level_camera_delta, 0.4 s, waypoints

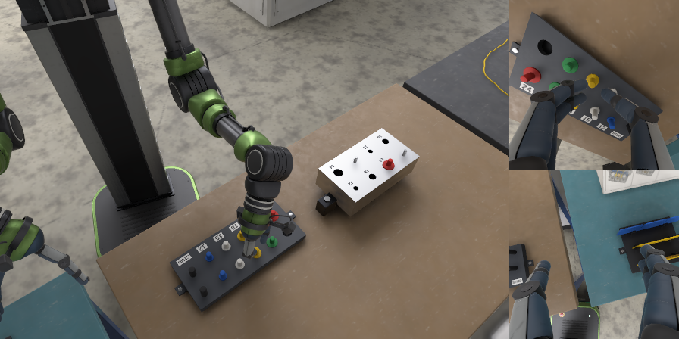R -398 692 254, 20 85 -49, -89 -6 -46, 126, tips 0 -75 146, 12 74 147, -12 74 147. L 0 820 422, 0 100 0, -38 0 -93, 19, tips 0 19 145, 12 -17 147, -12 -18 147. Base. Camera 896, 0 79 62, 100 0 0

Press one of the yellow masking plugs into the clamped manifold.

R500499500i500500500 L499518499498499499499t500499500i500501500m500501500 B500499500
